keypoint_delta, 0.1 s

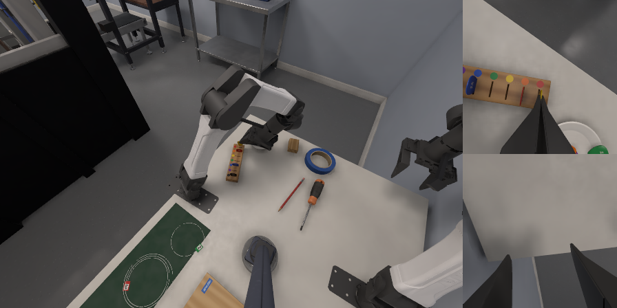R 541 508 255, 0 100 2, -85 -1 52, 75. L 40 575 463, -47 88 9, 20 0 98, 0. Camera 635, 0 82 57, 100 0 0

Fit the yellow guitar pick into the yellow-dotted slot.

L499486493500500495501500504
